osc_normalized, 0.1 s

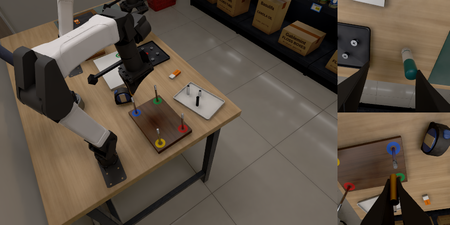R 227 -182 949, 13 4 -99, -14 99 2, 11. L 397 294 917, 4 0 -100, -4 100 0, 75. Camera 135 -702 1474, 24 56 -79, 88 -47 -6

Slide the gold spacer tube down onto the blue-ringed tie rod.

[-0.018, 0.003, -0.019, -0.003, 0.004, 0.000, 0.98, 0.000, 0.000, 0.000, 0.000, 0.000, 0.000, -1.00]
